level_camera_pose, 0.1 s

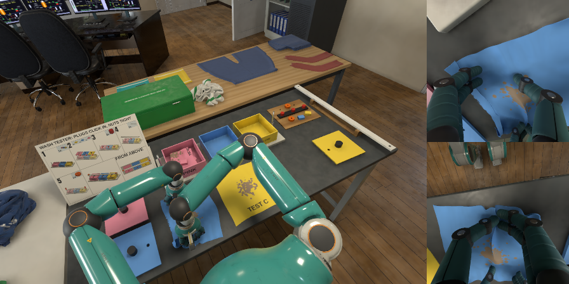R -150 834 311, 0 100 -1, -94 0 -33, 0, tips 0 -6 143, 12 6 145, -12 6 145. L -213 830 461, -8 100 1, 99 8 -10, 53, tips 0 35 145, 12 -35 147, -12 -35 147. Base. Camera 850, -6 71 70, 100 9 0
R462709328500600499406500467000t500500500i500500500m500500500 L447708365492600501599508490053t500500500i500500500m500500500 B500500500

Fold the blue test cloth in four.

Rt500506498i500495498m500495498 L446708365492600501599508490056t500503500i500498500m500498500
